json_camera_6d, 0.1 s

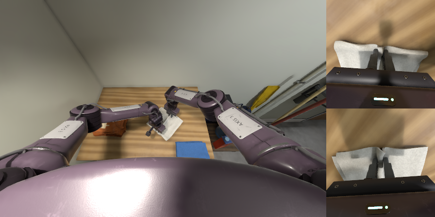R 61 56 881, -2 55 84, 78 53 -33, 14. L -38 162 815, 3 50 87, -78 -53 33, 12. Base. Head 0 58. Camera 1236, 0 -53 -85
{"right": {"position": [0.061, 0.056, 0.881], "rotation": [0.625, -0.646, 0.438, 0.781, 0.532, -0.328], "gripper": 0.014}, "left": {"position": [-0.038, 0.162, 0.815], "rotation": [-0.622, 0.686, -0.377, -0.782, -0.528, 0.330], "gripper": 0.012}, "base": [0.000, 0.000, 0.000], "head": [0.000, 1.012]}

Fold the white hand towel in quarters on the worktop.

{"right": {"position": [0.061, 0.055, 0.882], "rotation": [0.625, -0.645, 0.439, 0.780, 0.532, -0.329], "gripper": 0.012}, "left": {"position": [-0.038, 0.161, 0.816], "rotation": [-0.622, 0.685, -0.380, -0.783, -0.528, 0.330], "gripper": 0.010}, "base": [0.000, 0.000, 0.000], "head": [0.000, 1.012]}
